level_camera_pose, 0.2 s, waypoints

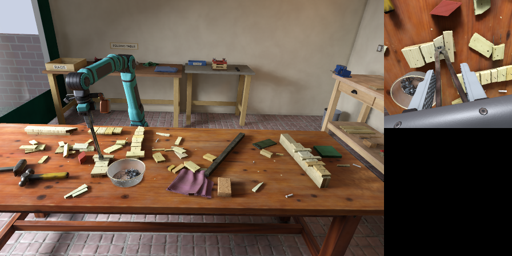R -501 534 1122, 8 99 7, -13 -6 99, 39. Base. Camera 1543, 2 44 90, 100 -4 0
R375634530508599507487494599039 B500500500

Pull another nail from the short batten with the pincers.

R387637532485599508488490599033
